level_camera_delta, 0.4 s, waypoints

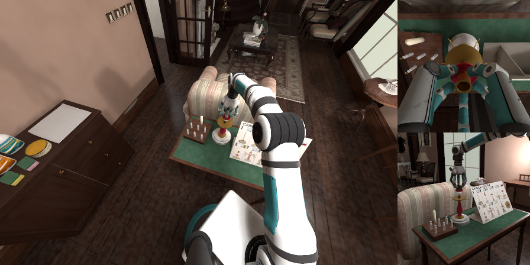R 189 654 587, 0 100 0, 28 0 -96, 40, tips 0 -30 147, 24 -9 146, 16 20 147, -16 22 146, -26 -7 147. Base. Camera 1705, 0 83 55, 100 0 0

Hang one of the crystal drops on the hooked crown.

R500499500500500500503t500500500i506500501m500501500r498503500l500499500
